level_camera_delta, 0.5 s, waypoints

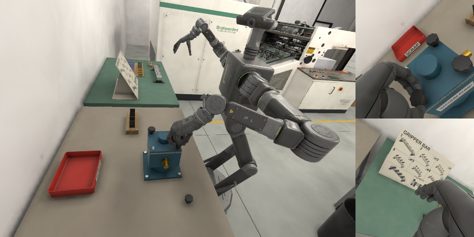R 73 275 1328, 0 100 0, -100 0 2, 96, tips 15 -12 123, 21 106 124, 4 106 125, -13 107 122, -28 104 102. L 66 454 528, 0 100 1, 100 0 8, 23, tips 15 -28 124, 24 -67 125, 7 -67 125, -10 -42 56, -22 -42 51. Base. Camera 641, 7 54 84, 99 -13 0

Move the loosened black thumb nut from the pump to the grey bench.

R500500500 L499499501499382500485t504481494i498509497m500510496r500500500l500500500 B500500500
